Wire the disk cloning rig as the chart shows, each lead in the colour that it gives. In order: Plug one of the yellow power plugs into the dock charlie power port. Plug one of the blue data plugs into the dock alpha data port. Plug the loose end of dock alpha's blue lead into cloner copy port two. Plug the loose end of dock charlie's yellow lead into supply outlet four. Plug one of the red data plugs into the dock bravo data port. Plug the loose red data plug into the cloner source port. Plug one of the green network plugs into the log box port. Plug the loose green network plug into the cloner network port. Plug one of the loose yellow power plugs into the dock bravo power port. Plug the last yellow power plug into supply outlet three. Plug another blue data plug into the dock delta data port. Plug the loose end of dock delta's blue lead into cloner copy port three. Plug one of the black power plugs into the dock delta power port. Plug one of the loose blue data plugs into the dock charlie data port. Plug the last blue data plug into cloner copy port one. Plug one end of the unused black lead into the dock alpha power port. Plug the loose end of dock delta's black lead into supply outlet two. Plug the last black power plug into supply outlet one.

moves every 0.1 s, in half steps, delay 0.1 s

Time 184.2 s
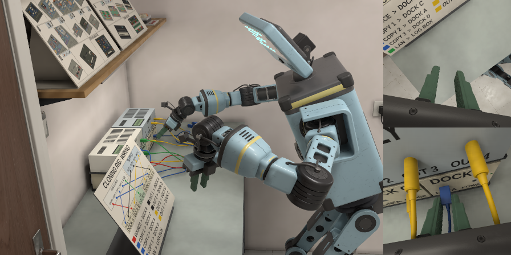C522 R447714761431571510515501599016e560670766 L494672553483596524582500557026e565644501

R503500499
R504500498
R504500498
hold
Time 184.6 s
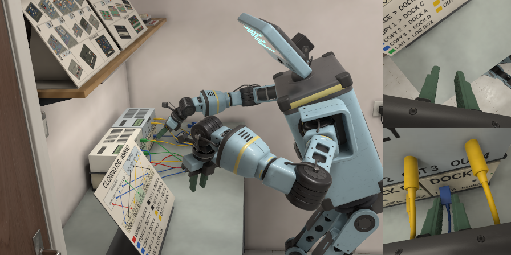C522 R447714761429570510515501599016e561670767 L494672553484596524582500557026e565644501

hold
R496500499
R487500501
R484500501
R487500501
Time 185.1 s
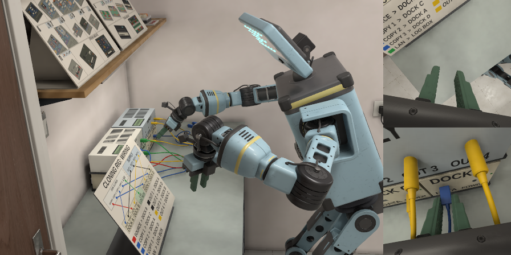C522 R447714761430571510515501599016e560670766 L495672553483596524582500557026e565644501

R492500502
R497500501501498503517
R497500501
hold
